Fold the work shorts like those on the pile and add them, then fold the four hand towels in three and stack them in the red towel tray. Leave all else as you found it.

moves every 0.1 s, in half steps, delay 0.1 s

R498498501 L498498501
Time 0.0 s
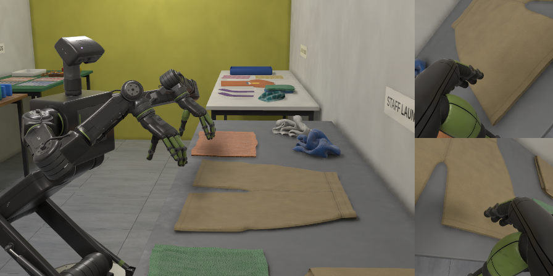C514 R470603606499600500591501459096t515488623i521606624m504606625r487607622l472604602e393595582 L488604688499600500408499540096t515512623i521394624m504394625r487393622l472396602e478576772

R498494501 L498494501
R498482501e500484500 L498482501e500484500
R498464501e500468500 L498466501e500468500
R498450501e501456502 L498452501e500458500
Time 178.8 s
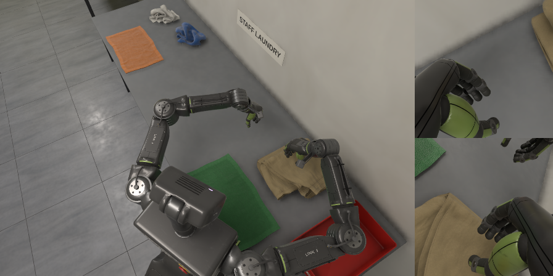C558 R581754382508600494442509581033t515523624i521571625m504571626r488572622l472574610e597718294 L541752430493599486424486437033t515477624i521429626m504429625r488428622l472427609e449706413

R469500478501486506500 L506498503510534503500e508506499
R465500481501480504500 L510502499505534495500
R463502481501476504500 L512502498503534494500
R463506481503476504500 L514506496501534494500
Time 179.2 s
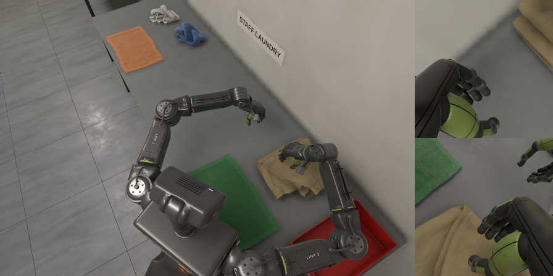C558 R573754377503600496431505572033t515523624i521571625m504571626r488572622l472574610e598721291 L544753431490599495409489461033t515477624i521429626m504429625r488428622l472427609e451708413

R463506481502476502500 L519508491501534494500
R465508483500478502500 L523508489501530494500
R464508485501480504500 L524510485501528494500
R464508485503480504500e500502500 L526510482501528494500
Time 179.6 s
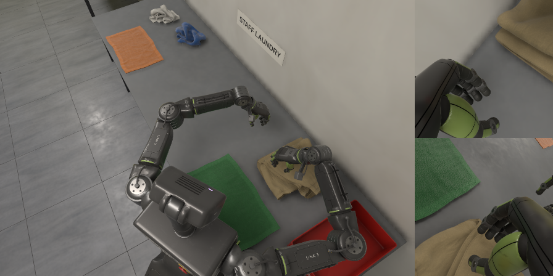C558 R565756373502600498419503559033t515523624i521571625m504571626r488572622l472574610e598723291 L549755429494600498402493484033t515477624i521429626m504429625r488428622l472427609e454712412

R466510487502482502500e500502500 L524510483501526494500
R470510488502484502500 L524510483501524494500
R470508488500484502500 L524512483501522496500
R472508490500486502500 L524510483499520496500
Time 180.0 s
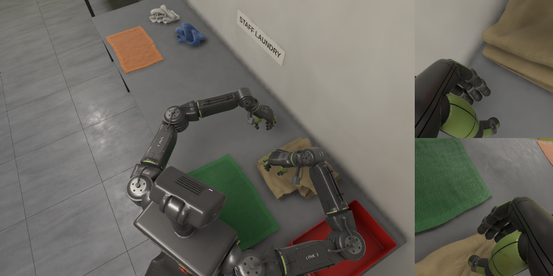C558 R558759371500600499412501548033t515523624i521571625m504571626r488572622l472574610e598724291 L555758425497600499400497503033t515477624i521429626m504429625r488428622l472427609e459716411

R475508491500486502500 L520508483499518496500
R477506491502488502500 L518508483502516498500
R477506493502490500500 L518506483502514498500e523504489
R479506493500492500500 L516506484500514498500e523502489
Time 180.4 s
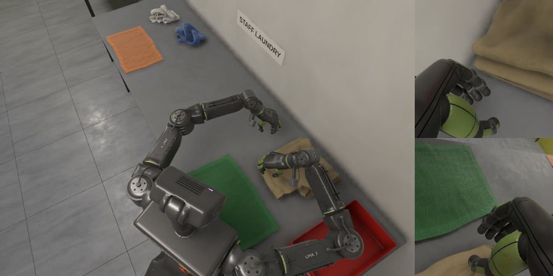C558 R553761369500600500408499540033t515523624i521571625m504571626r488572622l472574610e597726292 L560760422499600500401499515033t515477624i521429626m504429625r488428622l472427609e464718409

R481506495500492502500 L514504486500512498500
R483504496500492502500 L514506486502510498500
R483504496500492500500 L512506488501510496500
R485502496500494500500 L511504488499508496500
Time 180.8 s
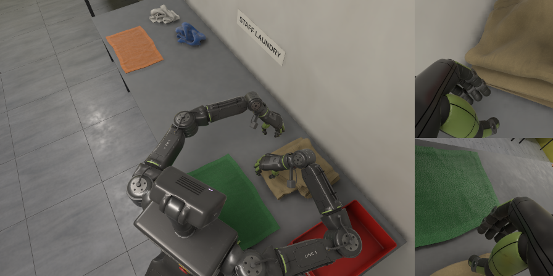C558 R550762368499600500406499534033t515523624i521571625m504571626r488572622l472574610e597727293 L564762419501600500403501524033t515477624i521429626m504429625r488428622l472427609e468720407

L505500493500506498500
R496498499 L499498496500502500500
hold
hold
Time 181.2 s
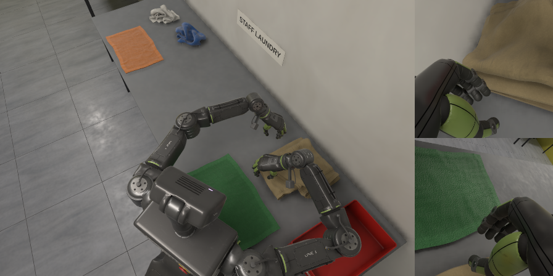C558 R549763368498600500406498533033t515523624i521571625m504571626r488572622l472574610e597727294 L565762418502600500403502526033t515477624i521429626m504429625r488428622l472427609e469720406

hold
hold
R498498500
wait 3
L500498498500498500500t500512500i500488500m500489500r500489500l500488500
L503498495500494500500t500524500i500476500m500482501r500478500l499478497
L505498495502492500500t500528500i500474500m500475501r500477501l499475494
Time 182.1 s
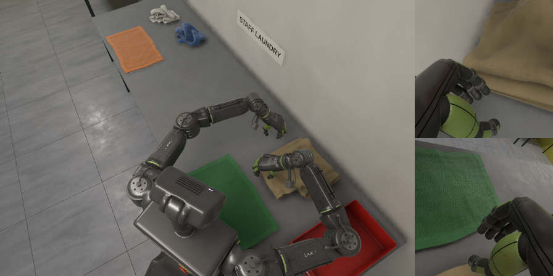C558 R549763368498600500406498533033t515523624i521571625m504571626r488572622l472574610e597727294 L565762418502600500403502524054t515487625i521418626m504419625r488418622l472415609e469720406

L505496495502490500500i500483500m500479500r500483499l500483494
L507496493502490500500t500511499m500486499r500488499l501492497
L509498491500488500500i500496499m500494499
L513500490500484500500
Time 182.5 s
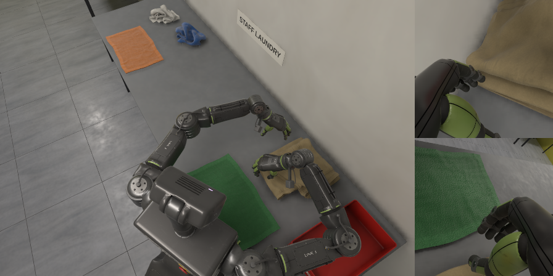C558 R549763368498600500406498533033t515523624i521571625m504571626r488572622l472574610e597727294 L567762417501600501401501516094t515508624i521401626m504398625r488399622l472398604e470719406

L516500488502482500500
L518498485502480500500
L522500481502478500500
L527500476502478500500
